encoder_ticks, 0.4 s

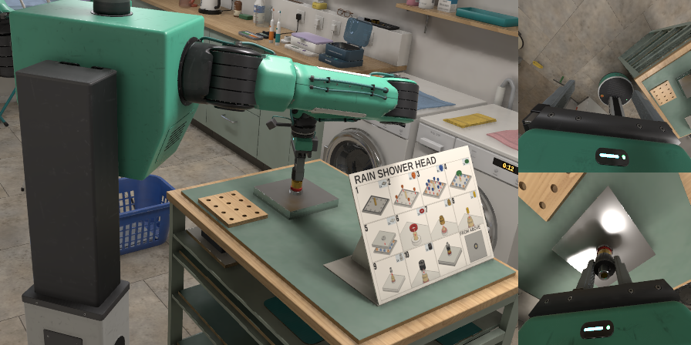R joints 75 53 -98 98 -102 71 -61, 573 -313 101, 0 0 -100, 95 32 0, 35. L joints 104 50 -92 95 -80 97 -134, 610 294 406, 0 0 -100, 0 -100 0, 110. Torso joints 853. Base. Camera -1071 -595 837, 89 22 -41, 27 -96 7
2899,2651,934,3160,885,2860,1354,35,3229,2617,997,3134,1133,3153,523,110,853,0,0,2048

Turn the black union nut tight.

2881,2653,961,3163,874,2876,1937,29,3230,2617,997,3135,1134,3155,523,110,851,0,0,2048
